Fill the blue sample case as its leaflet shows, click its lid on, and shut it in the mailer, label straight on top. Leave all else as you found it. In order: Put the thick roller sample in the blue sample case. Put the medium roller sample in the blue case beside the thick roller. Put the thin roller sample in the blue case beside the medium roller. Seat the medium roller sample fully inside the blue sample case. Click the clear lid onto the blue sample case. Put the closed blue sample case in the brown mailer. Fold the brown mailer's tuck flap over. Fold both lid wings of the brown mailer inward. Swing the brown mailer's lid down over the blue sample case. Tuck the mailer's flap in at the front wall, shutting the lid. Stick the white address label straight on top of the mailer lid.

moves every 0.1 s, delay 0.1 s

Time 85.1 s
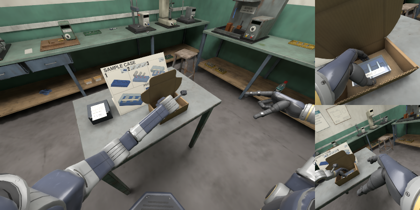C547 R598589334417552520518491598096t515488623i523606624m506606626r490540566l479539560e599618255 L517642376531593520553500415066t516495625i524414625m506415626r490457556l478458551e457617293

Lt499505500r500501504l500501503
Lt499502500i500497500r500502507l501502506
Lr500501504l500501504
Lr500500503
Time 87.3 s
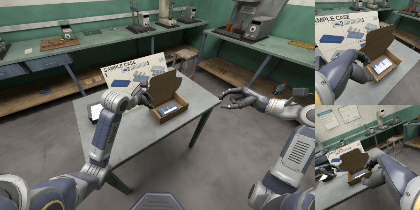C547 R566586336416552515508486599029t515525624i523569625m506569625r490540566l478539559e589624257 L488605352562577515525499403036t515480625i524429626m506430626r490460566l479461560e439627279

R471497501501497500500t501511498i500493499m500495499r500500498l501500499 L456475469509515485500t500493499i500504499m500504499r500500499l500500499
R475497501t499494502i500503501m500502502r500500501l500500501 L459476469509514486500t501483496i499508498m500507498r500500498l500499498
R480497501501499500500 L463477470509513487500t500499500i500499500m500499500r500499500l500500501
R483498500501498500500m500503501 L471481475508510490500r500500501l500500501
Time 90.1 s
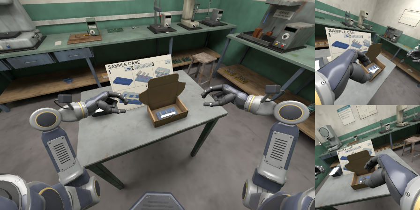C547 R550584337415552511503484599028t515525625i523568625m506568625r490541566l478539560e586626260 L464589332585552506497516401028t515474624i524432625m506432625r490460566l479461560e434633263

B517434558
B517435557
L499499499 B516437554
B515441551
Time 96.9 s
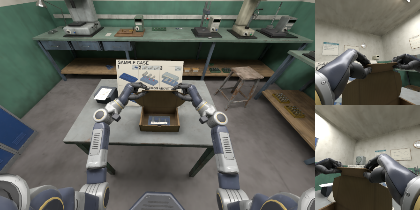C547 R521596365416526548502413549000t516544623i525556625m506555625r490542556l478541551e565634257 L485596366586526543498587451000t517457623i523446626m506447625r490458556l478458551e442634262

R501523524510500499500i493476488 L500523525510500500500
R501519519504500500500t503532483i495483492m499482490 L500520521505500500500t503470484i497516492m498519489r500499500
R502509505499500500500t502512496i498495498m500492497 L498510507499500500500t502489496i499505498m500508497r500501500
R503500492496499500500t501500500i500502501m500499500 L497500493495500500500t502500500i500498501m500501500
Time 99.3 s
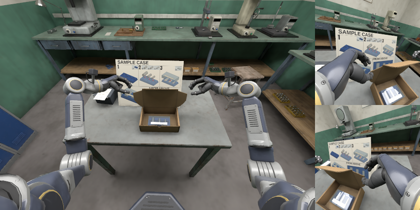C547 R546599370422562507502491600028t515525624i524568625m506569625r490541566l479539560e592615274 L460599373579562502496508400028t515475624i524432625m507431625r490460566l479461560e424620284

R508500505485501498500 L492500505486499503500
R506500504488501499500 L494500503489499502500
R503500501493500499500 L496500502493500501500
L498499500497500501500
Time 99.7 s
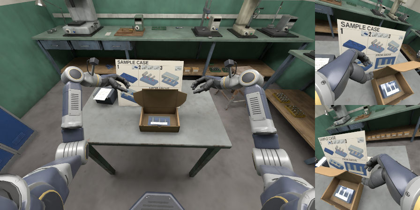C547 R549600372423563494503512599028t515525624i524568625m506569625r490541566l479539560e596606282 L457600375577563490497488401028t515475624i524432625m507431625r490460566l479461560e420612291

R501499499499500500500 L500499499
hold
hold
hold
R491504499501500500500 L508504498
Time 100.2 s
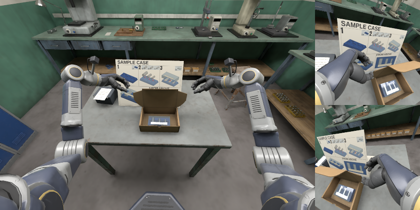C547 R550600372423563493503514599028t515525624i524568625m506569625r490541566l479539560e596605283 L456599375576564489497487401028t515475624i524432625m507431625r490460566l479461560e420611292

R482508498502500500500 L516508497501500500500
R476511498502500500500e494508498 L521511496
R475512498502500499500 L523512495502500500500
R477511498 L522511496e507509493
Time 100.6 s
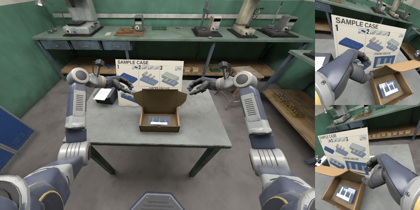C547 R543603372423564494503512599028t515525624i524568625m506569625r490541566l479539560e594608282 L462603374576564490497487401028t515475624i524432625m507431625r490460566l479461560e422614291

R480509497502500500500 L519509496
R488505498 L510506497501500500500
hold
hold
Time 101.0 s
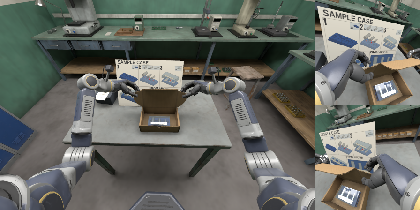C547 R535607372423564496503510600028t515525624i524568625m506569625r490541566l479539560e591611281 L470607373576564491497489401028t515475624i524432625m507431625r490460566l479461560e425617288

Rt500503500i500496500m500496500 L500499499t500497500i500503500m500503500
Rt500504500 Lt500496500m500504500
Rt500504500i500495500m501496500 Lt500496500i500504500m500504500
Rt500504500i500495500m501496500 Lt500496500i500504500m500504500
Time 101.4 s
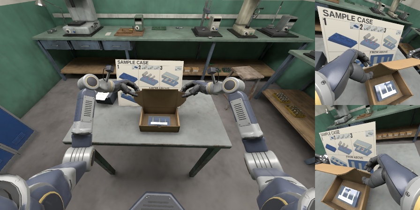C547 R535607372423564496503510600022t515528624i524565625m506565625r490541566l479539560e591611281 L470607373576564491497490401023t515472624i524434625m507434625r490460566l479461560e425617288

Rt500503500i500495500m500496500 Lt500497500m500504500
Rt500503500i500495500m500495500 Lt500497500i500504500m500504500
Rt500503500i500495500m500495500 Lt500497500i500504500m500504500
Rt500504500i500495500m500495500 Lt500497500i500504500m500504500
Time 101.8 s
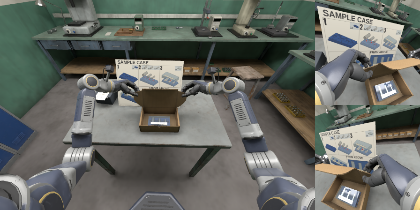C547 R535607372423564496503510600013t515532624i524559625m506560625r490541566l479539560e591611281 L470607373576564491497490401014t515468624i524439625m506439625r490460566l479461560e425617288

Rt500504500i500495500m500495500 Lt500496500i500504500m500504500
Rt500504500i500495500m500495500 Li500504500m500504500
Rt500504500i500495500m500495500 Lt499496500i500504500m500505500
Rt500504500m500496500 Lt499496500i500504500m500505500
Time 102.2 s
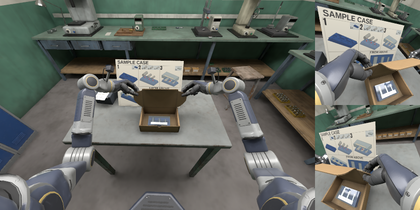C547 R535607372423564496503510600002t515537624i524553626m507554625r490541566l479539560e591611281 L470607373576564491497490401005t516464624i524444625m507444625r490460566l479461560e425617288

Rt500501500m500499500 Lt500496500i500504500m500505500
Rt502517493i497491496m499493495r500500498l500500499 Lt500500499m500501500
Rt504533483i495483491m498485490r500500497l501500497 Lt502483494i498507497m499507496r500500499l500500499
Rt507543473i493478487m498480486 Lt504467484i496514493m498515491r500500497l500500497
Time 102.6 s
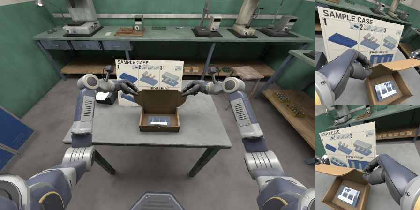C547 R535607372423564496503510599000t515538624i524551626m506552625r490541565l479539559e591611281 L470607373576564491497490401001t515463624i524447625m507447626r490460566l479461560e425617288

Rt507541475m498481488r500500497l501501497 L500499499500499500500t507457473i495519489m498520486
R500499497500504499500i495477488m498480488r500500497l501500497 L500499497500495500500t506459474r500500497l501500497
R500498494500510499500 L500499495500490501500t506459474i495520489m497522486r500500497l501499497
R499499492500514499500t506540475m498480487r500500497l500500498 L500499493500487502500
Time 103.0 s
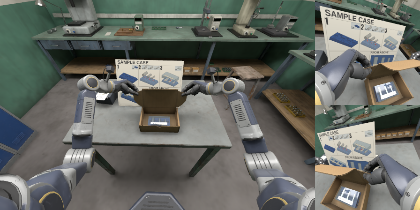C547 R535607372424564498505510599000t515540623i524551625m506552624r490541562l479539556e591611280 L470607373577564494500490401000t515459623i523448625m506447625r490460563l479461557e425618287

R498499492500516498500 L500499492500484502500t507460475r500500497l500500498
R497499492499516498500r500501497l500501498 L501499491500483502500r500500497l500500498
R497499492499516498500 L502499492500483501500
R496499492500517498500 L504499492500483501500
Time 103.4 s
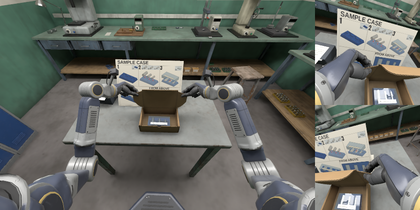C547 R535607369427566517531510595000t514540623i523550625m506552625r490541559l479540553e589616276 L470607371573567514527490404000t515459623i524449624m507447625r491460559l479460553e428623282

R495499491500517498500i494479488m498479486r500501498l500501499 L505499492500484502500i494519490m497523485r499499498l500499498
R493499491500517498500e492504501 L506499491500484502500
R491499492500516498500m498477485 L507499491500483502500
R490499492500516499500t509539476i494480489r499501499l500501499 L509499492499484501500m497525483r500498499l500499499
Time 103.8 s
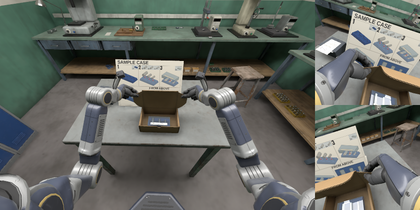C547 R534606367437569536555508583000t513541623i524550625m506554625r490542557l479541552e586619274 L471606369565568532551492414000t514459623i524449624m507446626r490459557l479459551e432626278

R488499492500516499500 L511499492499484501500
R486499493500516498500 L513499492500484502500
R484499493499516498500 L514499493500484502500
R483500494499515499500i494477488 L516500494500485501500e509496511
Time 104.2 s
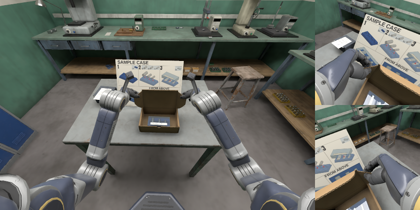C547 R533606365450570551575506566000t514541623i523552625m506553625r490543556l478542551e580620277 L472606366553570548572493431000t514458623i524448625m506447625r490457556l478458551e437627278

R483500495500515499500 L516499495500485501500e510494513
R484499496500513498500i493475486 L515499495500487502500i494522488m498522485
R485499496500509498500t505530484i495480490m499484490 L515499495500491501500t504468483i495517492m498517490
R486500494500501500500t501511496i498493497m500495497 L514500494500499500500t501489496i499506498m500506497
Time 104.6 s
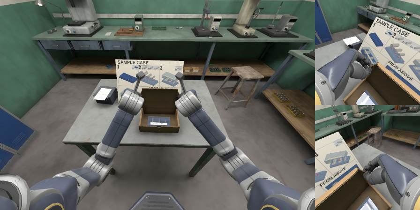C547 R529606364465571561589504546000t516541623i524553626m506551624r490543556l478542551e574618284 L475606365539571559586495450000t516459623i523446625m506448624r490457556l478458551e441626282

R487500492500493501500t499500500i499500500m500501500 L513500492500507500500t499501500i502500500m500499500
R486501492499488501500t499499499i500501499m500503500e506502495 L513501491499512499500t499501500i502499500m500498500
R486501493499485501500t498498499i500500499m500503500e509502493 L513501492499515498500t498502499i500500498m499498499
R488502494499482501500t498497499i499498498m500503499e510504489 L512501494499518498500t498502499i499503498m500497499
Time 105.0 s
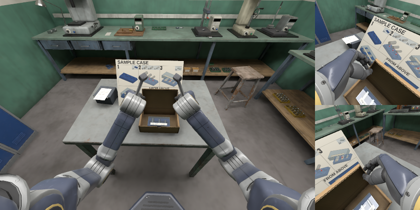C547 R526606362460570559585505552007t517537624i525563628m506555625r490543556l478542551e573618285 L479606362543570556583494444007t518463624i526436628m507445625r490457556l478458551e442626281

R489502495500480502500t498489500i499503497m500511500r500500503l500498504e510506487 L512502495500520498500t497510499i499499497m500489499r500500503l500501504
R489502496500482502500t497488501i498499496m500512500r500499504l500499503e509505489 L512502496500519499500t497511500i498504497m500488500r500501504l500501503
R491502496499485501500t498489500i499493495m500509500r500498507l501498506e507503491 L509501496499516499500t497510500i497509496m500492501r500502507l501502506
R501495492499490500500t499498500i499493496m500502500r500499504l500500503 L497495492500509499500t499503501i498507498m500498501r500501504l500500503
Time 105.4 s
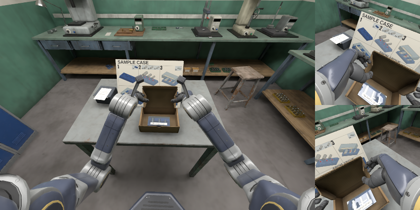C547 R522606360446569548571507570028t515526624i523571625m506566625r490542559l478540554e577620280 L483606360557569544567493426025t515473624i524431625m506434625r490458559l478459554e439628278

R510489485500495500500t500498500i500499498m500503500r500501503l500500503 L488489486500505499500t500503500i499500498m500497500r500500504l500500503
R517487484500493501500r500500502l500500502 L482487485500508499500i500497499r500500502l500500502
R521489489499487501500i501503501r500500502 L479488490500513500500t501502500i500495500m500497500r500500502
R519493497500484501500i501503502 L481493498499516499500i500496501r500500502
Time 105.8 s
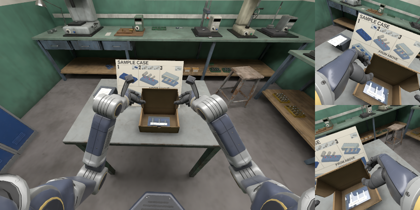C547 R527602354440569540561508578031t514523624i523568623m506570625r490541564l478540558e581621276 L477602355563569537557492418031t515477624i523432623m506430625r490459564l478460558e437629275

R515498504500482501500i501502502r500500501l501500501 L485498505499517499500i501498502r500500502l500500501
R513501507500482501500r500499501 L487500508500518499500r500501501
R513500507500482502500i500500501e515493497 L487501508500518499500
R512500507500482502500r500499501e515491501 L487500507500518498500
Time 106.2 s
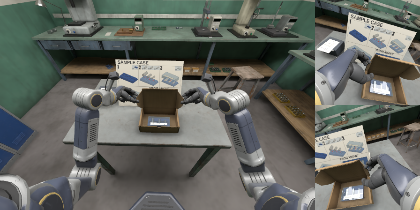C547 R533601355430568523538509592033t514523624i524571625m506570625r490541565l479540559e587621271 L471601357571568519534490406033t515478624i524429625m506430625r490460566l478460559e432627276

R513500507500483501500e513490504 L488500507500518498500l501501501
R512501507500483501500 L489501508500517499500
R511500508500482502500 L489501508500517499500
R510501508500482501500 L490501509500518499500
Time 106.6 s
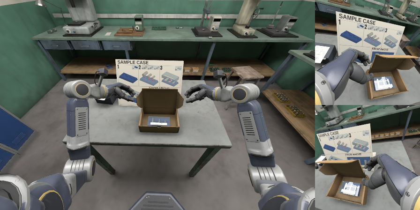C547 R539601358425567503513510599033t514523624i524571625m506570625r490540566l479540559e592616272 L466601360575567499507490401033t515478624i524430625m506430625r490460566l479461560e426623281

R509502510500482501500t501500500m500501500 L491501511500518499500t500499500
R505504513500482501500t501507499i499496499m500497499r500500499 L494503514500517499500t500493499i499503500m500503499r500500499l500500499e489481519
R502505518501482500500t500502500i500499500m500499500r500501500 L499505517501517500500t500499500i499500500m500501500r499500500l500499500
R495508525501483499500t501509498i499495499m500496499r500500499 L505508524501517501500t500491498i499504499m500504499r500500499l500500499
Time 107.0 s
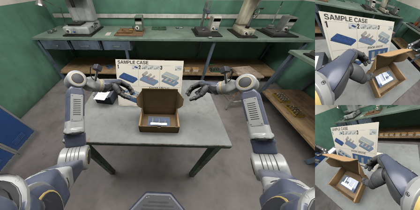C547 R542603363426565482485510598028t515526624i523569625m506569624r490540566l479540559e595609279 L463603365572565478480490403028t515474624i523431625m506431625r490460566l479461559e422616288

R490510530502484498500t500498501i500501501m500501501r500500501 L511510529501517501500t500502500i500499500m500499500r500500501l500500501
R489510527502486498500i500501500 L512510527501514502500
R491507521501489498500 L510508521501511502500t500505501m500498501
R495503512501494499500 L506504511501506501500
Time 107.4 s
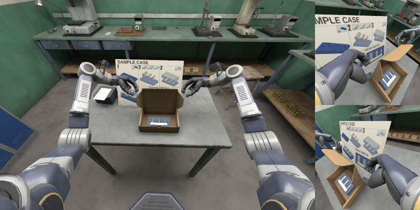C547 R538607374434567466462509592029t515526624i523569625m506569625r490540566l479540559e590599293 L467607376564567462458490410029t515474624i523431625m506431625r490460566l479461560e423604300

R498501504 L503501504501502500500
R500500499500500500500
hold
hold
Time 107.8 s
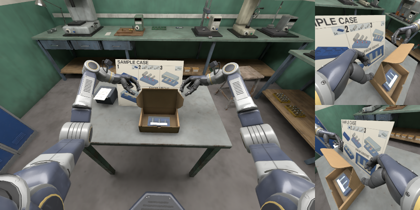C547 R538608377436568464459509591030t515525625i523569625m506570625r490540566l479540559e587595297 L468608378562568460454491412031t515476624i523430625m506430625r490460566l479461560e424599304

hold
hold
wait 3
R491499493t500495500i500504500m500504500 L508499493t500505500i501495500m500495500
R483499487499500499500t500496500e501505497 L516499487499501501500i501496500m500496500
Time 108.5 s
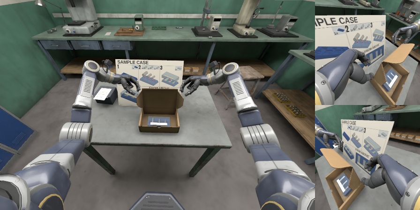C547 R538608377436568464459509591030t515525625i523569625m506570625r490540566l479540559e587595297 L468608378562568461454490412031t515476624i523430625m506430625r490460566l479461560e424599304

R481499486498500499500t500495500i500505500m500504500 L519499485498500501500t500505500i500496500m500496500
R483498487498502500500t500500499i501500500m500499500 L518498486498498500500t500499500i500501500m500501500
R484499489499506501500t500501500i500499500 L516498489499495499500
R486499491500508502500t501503500i500497500m500497500 L513499491499492498500t500496500i500504500m500504500
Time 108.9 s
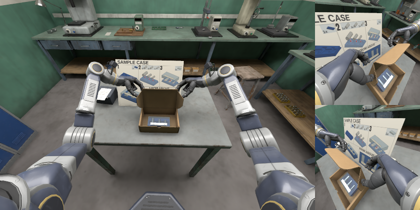C547 R530608372436567463460511591039t514520624i524574625m506574625r490540566l479540559e587598295 L475608373562567460455488411040t515481624i524426625m506426625r490460566l479461560e426604301

R489499490503507502500t501506499m500498499r500500499 L510500489503493498500t502488498i499504499m500505498r500500499l500500499
R492499488507505502500t502519496i499492499m500492498r500500497l500500498 L506500487508496498500t503474493i499511497m499512496r500500497l501500497
R494500485512502501500t504530491i499487497m500487495 L504500484512499498500t504470491i499513497m499513495
R496501482516499500500t503521494i499490498m500490497r500500497l501500497 L502501482516501498500t501507502i501497501m500496502r500500501l500500501
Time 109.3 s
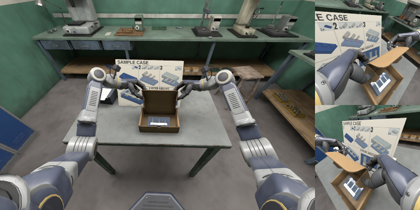C547 R525607368431567473469506595027t514527623i523570625m506569624r490540565l479540559e588606288 L480608369567567469463494407022t514470623i523432624m506433624r490460565l479461559e428612295

R497502481517498500500t501488503i501504501m500506502r500500502l500500502 L501502481518502499500t500516504m501491503r500500502l500500502
R498503481518499499500t501480505m500510504r500500502l500500502 L501503481518501500500t500520504i501494502m501490504
R498504482518499498500t501478504i501506501m500510503 L501504482518500501500t501513502m500497501
R498505483518499498500t501487501i500503501m500503501r500500501e494520472 L500505483518501501500i500500501
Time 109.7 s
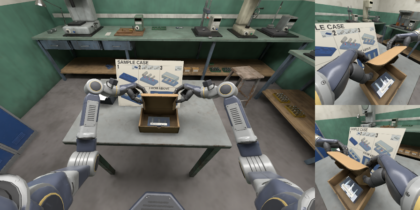C547 R524608361431572491469482593027t515527624i524570625m506568625r490540565l479540559e587616277 L480609363568572486463518409034t514478625i524429625m506429625r490460566l479461560e429622283

R498506483517500498500l500499501 L499506484517501501500t501502500i500501500m500501499
R499507484517500497500t501498500m500499500 L500507484517500502500t501499499i499502499
R499507485517499496500t501501500i500498500 L500507484517500502500t501497500i499503499
R499508485517498496500t500503499i500497499m500499499 L500508485517502503500t501497499i499502499m500499500
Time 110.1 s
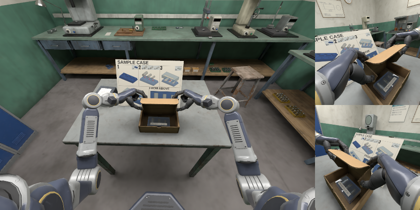C547 R524611355434574510467460585043t515515625i524574626m506571626r490540566l478539560e583625265 L480611357566575506462540417041t515484625i524427626m506430625r490460566l479461560e433630271

R500508486517497495500t500501500i500499500m500500499 L499509487517503504500i500503499m500501500
R500509488516496494500t500498500i500502500m500502500 L499509488516504505500t500495499i500504499m500502499
R501508489515495493500t500496500i500503500m500504501 L498508489515505506500t500499500i500501500m500501500
R501508490514494492500 L498508491514506507500t500502500i500499500m500498500
